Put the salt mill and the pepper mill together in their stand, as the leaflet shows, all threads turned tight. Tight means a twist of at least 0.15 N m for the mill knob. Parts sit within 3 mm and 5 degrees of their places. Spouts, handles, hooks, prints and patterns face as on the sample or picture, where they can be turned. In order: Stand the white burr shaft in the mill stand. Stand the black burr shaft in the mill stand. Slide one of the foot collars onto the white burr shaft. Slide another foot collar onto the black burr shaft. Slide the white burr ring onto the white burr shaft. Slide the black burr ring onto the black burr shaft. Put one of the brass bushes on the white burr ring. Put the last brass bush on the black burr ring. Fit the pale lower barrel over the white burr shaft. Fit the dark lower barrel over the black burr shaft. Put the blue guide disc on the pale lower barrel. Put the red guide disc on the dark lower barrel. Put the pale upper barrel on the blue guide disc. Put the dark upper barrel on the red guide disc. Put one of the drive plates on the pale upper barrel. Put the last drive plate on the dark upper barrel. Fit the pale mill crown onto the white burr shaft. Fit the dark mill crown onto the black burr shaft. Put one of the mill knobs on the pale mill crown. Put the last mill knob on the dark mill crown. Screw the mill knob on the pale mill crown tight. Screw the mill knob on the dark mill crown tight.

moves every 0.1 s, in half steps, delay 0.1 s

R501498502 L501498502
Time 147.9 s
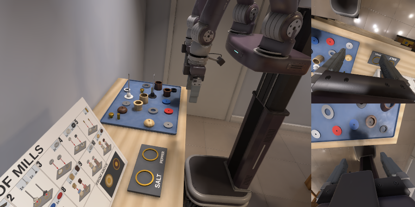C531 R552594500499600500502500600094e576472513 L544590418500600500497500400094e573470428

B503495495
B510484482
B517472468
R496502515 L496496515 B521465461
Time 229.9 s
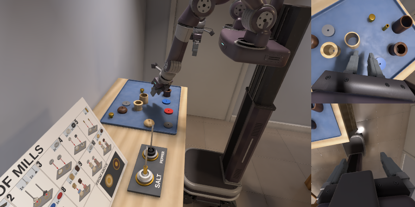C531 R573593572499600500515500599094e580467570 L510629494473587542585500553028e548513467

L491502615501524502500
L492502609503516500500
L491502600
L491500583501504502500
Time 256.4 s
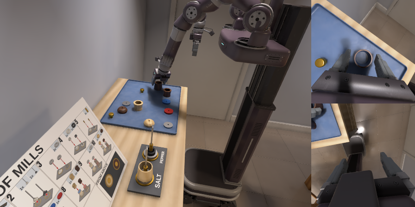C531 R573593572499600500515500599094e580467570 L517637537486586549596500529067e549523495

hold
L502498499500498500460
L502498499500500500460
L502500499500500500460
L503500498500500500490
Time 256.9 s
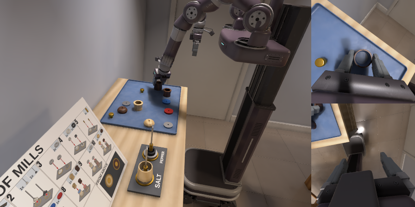C531 R573593572499600500515500599094e580467570 L517637537486586549596500529049e549523495

L503500498500500500490
L502500499500500500490
hold
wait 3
L501484492
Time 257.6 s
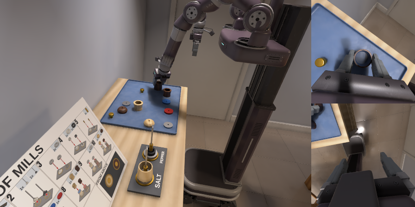C531 R573593572499600500515500599094e580467570 L517637537485586549596500529049e549523495

L500468480
L499450457
L498436432500496500500
L497434414500490500500
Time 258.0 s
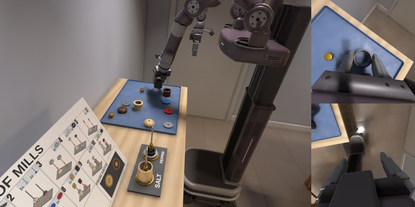C531 R573593572499600500515500599094e580467570 L516627529484586549595500531049e549513489

L497442406499484498500
L495448403499476498500
L493450401499472498500
L493454397500470500500
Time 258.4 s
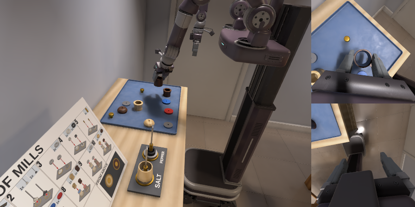C531 R573593572499600500515500599094e580467570 L514615508477586546589500546049e552501476

L493456394498468501500
L493458394497468500500
L494460391499468498500
L492462393499468498500
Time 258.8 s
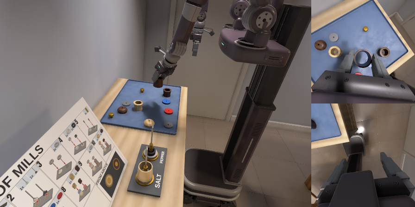C531 R573593572499600500515500599094e580467570 L513606485467586539576500565049e556492463

L492464393499468498500
L493466390497468500500
L493468390498470501500
L494468389498468501500
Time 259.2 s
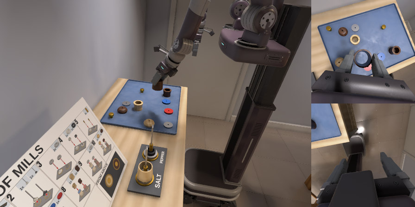C531 R573593572499600500515500599094e580467570 L511599462459586530559500580049e560485450

L494470389499468498500
L493470387499468498500
L493472387498468501500
L494476389498468501500
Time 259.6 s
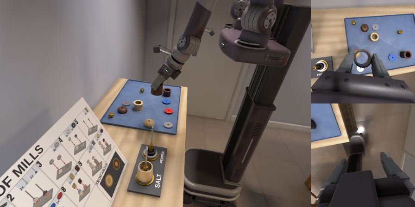C531 R573593571499600500515500599094e580467570 L509593438454586520539499592049e563481439

L493478384498468501500
L493480384497468500500
L493484384497470500500
L493490384500474500500
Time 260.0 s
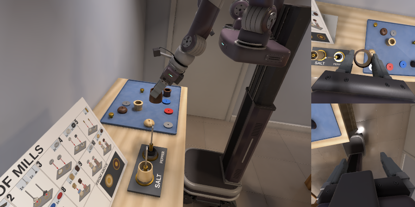C531 R573593571499600500515500599094e580467570 L508589413451586509518500598049e564479429

L496496387498478501500
L497506396498486501500
L496514412
L499520440
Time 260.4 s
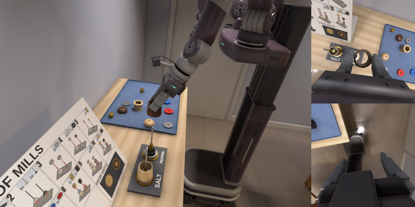C531 R573593571499600500515500599094e580467570 L506590394450586505508499600049e564482420

L500520468
L502512489
hold
L501496502
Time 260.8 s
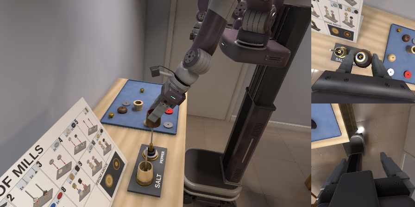C531 R573593571499600500515500599094e580467570 L506594387450586504507500600049e564488414

hold
hold
hold
L502496503
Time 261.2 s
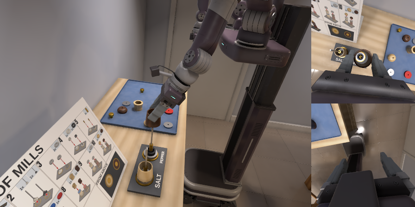C531 R573593571499600500515500599094e580467570 L506594387450586504507500600049e564488414

hold
hold
hold
hold
L504514502
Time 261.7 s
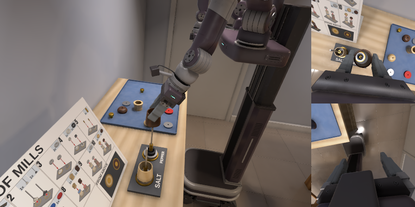C531 R573593571499600500515500599094e580467570 L506594387450586504507500600049e564488414

L504536502
L501566502
L501590502
L504602502
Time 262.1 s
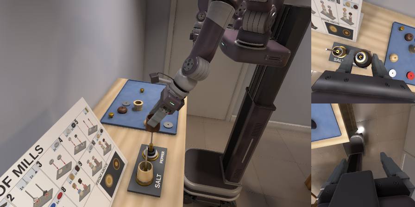C531 R573593571499600500515500599094e580467570 L506605388450586505508499600049e561500412

L503596500
L503578500
L504554502
L504532502
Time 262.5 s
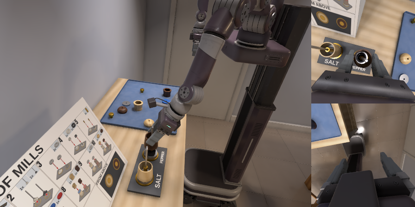C531 R573593571499600500515500599094e580467570 L506624387450586505508499600049e560516410

L504516502
hold
L501500502
hold
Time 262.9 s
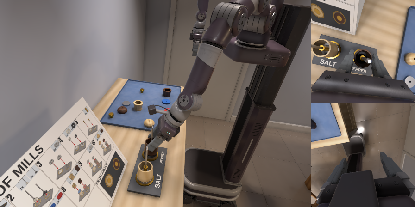C531 R573593571499600500515500599094e580467570 L506628387449586504507500600049e560518410

hold
L503502500
L504508502
L502508503
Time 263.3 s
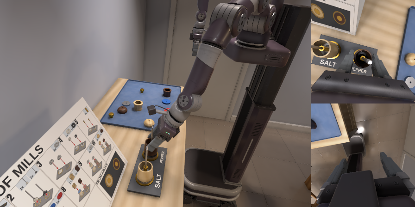C531 R573593571499600500515500599094e580467570 L506629387450586504507500600049e560519410

L501506502
hold
hold
hold
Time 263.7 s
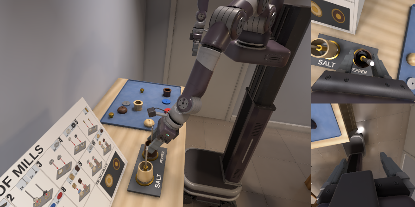C531 R573593571499600500515500599094e580467570 L506631387449586504507500600049e560521410

L504498502497500500513
hold
L501498502500500500500
hold
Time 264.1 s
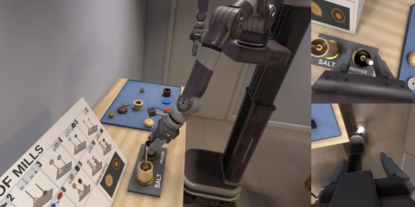C531 R573593571499600500515500599094e580467570 L506631388450586503507501600062e560521411

L508490501
L518476502
L533458508
L550436516
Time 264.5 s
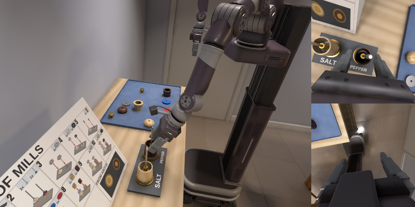C531 R572593571499600500515500599094e580467570 L508628388450586503507500600062e561518410

L564430535500504500500
L566442561502510499500
L558462584502518499500
L543484602502526499500
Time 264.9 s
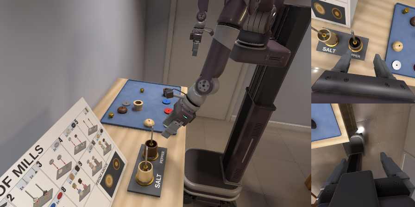C531 R573593571499600500515500599094e580467570 L521615397450586505512501599062e568503414

L531504613502532499500
L521514615502534499500
L515520617502534499500
L512522617503532500500
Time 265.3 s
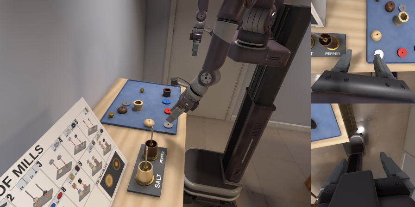C531 R573593571499600500515500599094e580467570 L527616420453587516534501594062e569500423

L508524615503532500500
L505524614501534502500
L505524614500534500500
L504522613500534500500
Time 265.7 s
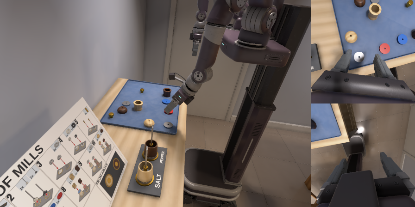C531 R573593571499600500515500599094e580467570 L528622447459587528558500582062e564505437

L503522614501534502500
L500520613503532500500
L500518613503530500500
L500516613501530502500
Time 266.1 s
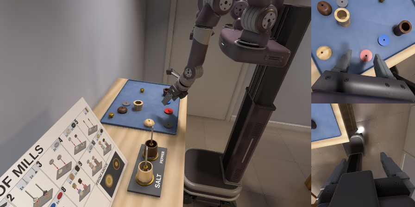C531 R573593571499600500515500599094e580467570 L528627468466587537573500568062e560508448

L501512608501524502500
L499510599503514500500e484512570
L498508580e481508560
L500504554
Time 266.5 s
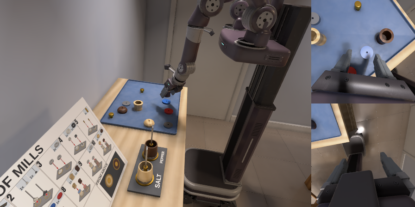C531 R573593572499600500515500599094e580467570 L527630492471586541582500557062e556512467

L502500530
L501498512
hold
hold
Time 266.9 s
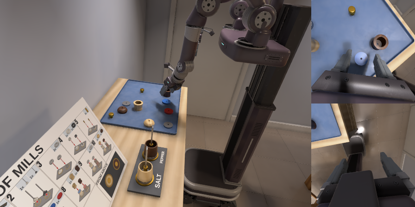C531 R573593572499600500515500599094e580467570 L527630496471586542582500557062e556512470

hold
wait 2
L502500499
hold
hold
